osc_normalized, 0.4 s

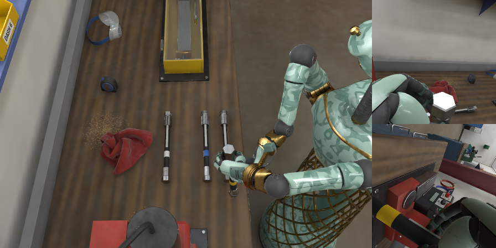R 448 -11 232, 84 -30 -45, 32 95 -3, 16, tips 13 22 104, 19 51 105, 3 51 105. L 469 -13 360, -29 -75 -60, -96 27 12, 23, tips 13 -20 104, 17 -55 105, 3 -56 105. Camera 713 427 1282, -15 -52 -84, -94 34 -4

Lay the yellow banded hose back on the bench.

[-0.003, 0.001, 0.001, 0.000, 0.000, 0.000, 0.96, 0.000, 0.000, 0.000, 0.000, 0.000, 0.000, 0.000, 0.000, 0.000, -0.054, 0.016, -0.083, -0.013, -0.057, 0.000, 0.79, 0.000, 0.000, 0.000, 0.000, 0.000, 0.000, 0.000, 0.000, 0.000]
